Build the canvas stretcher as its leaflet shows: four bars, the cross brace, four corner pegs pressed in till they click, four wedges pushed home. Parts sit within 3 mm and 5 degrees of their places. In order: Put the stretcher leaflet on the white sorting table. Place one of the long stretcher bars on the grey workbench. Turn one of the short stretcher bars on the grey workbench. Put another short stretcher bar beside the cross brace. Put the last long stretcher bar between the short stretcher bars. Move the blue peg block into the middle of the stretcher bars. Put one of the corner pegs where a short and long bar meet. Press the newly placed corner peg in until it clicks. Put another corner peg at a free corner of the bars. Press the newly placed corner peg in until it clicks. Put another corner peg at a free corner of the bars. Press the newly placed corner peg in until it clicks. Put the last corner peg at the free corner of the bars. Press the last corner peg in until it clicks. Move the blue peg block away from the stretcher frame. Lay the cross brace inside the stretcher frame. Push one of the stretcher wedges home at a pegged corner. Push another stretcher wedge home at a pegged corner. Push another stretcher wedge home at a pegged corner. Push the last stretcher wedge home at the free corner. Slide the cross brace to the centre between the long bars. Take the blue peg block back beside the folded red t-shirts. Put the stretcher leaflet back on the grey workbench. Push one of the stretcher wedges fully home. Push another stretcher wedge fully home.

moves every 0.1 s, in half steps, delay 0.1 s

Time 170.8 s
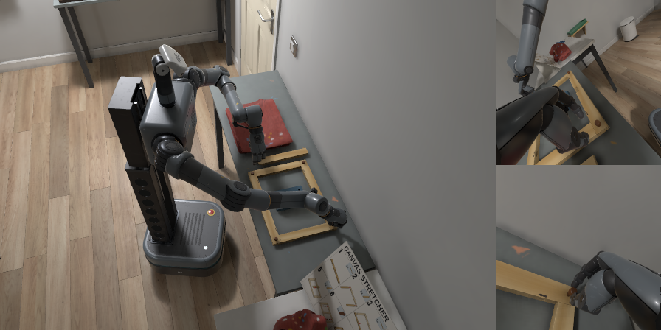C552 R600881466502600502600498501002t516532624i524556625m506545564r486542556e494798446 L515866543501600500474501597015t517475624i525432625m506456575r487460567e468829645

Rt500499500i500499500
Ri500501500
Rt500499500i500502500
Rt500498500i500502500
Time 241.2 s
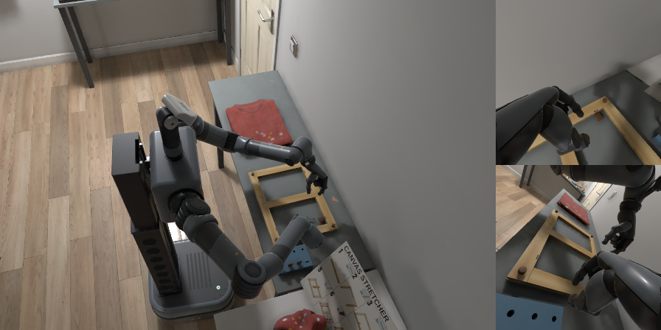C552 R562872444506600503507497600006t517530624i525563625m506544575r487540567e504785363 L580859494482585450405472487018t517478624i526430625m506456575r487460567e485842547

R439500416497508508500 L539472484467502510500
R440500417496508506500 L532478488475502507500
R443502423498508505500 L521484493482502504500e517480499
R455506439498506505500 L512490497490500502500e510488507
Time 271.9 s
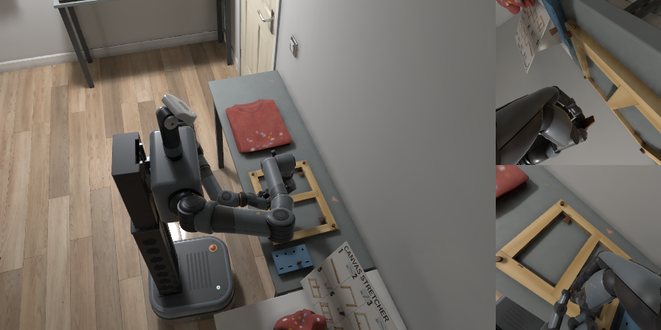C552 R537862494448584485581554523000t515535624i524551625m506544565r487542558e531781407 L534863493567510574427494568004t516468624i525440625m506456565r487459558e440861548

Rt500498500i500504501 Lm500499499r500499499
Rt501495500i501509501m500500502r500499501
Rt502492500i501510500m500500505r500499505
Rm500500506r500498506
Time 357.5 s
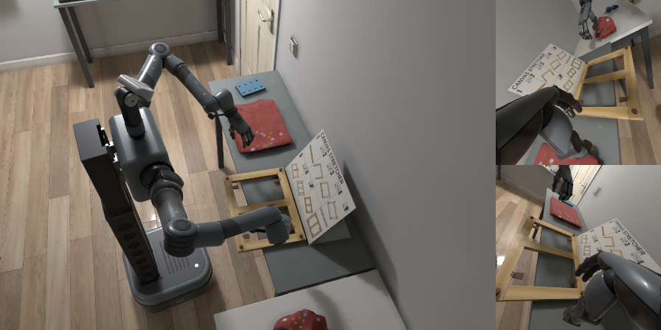C552 R534849437500600500532500595062t516507624i527585625m506586624r484586621e455762386 L497848556503600500422502563056t517489623i527417625m506417625r484417621e405780621

done
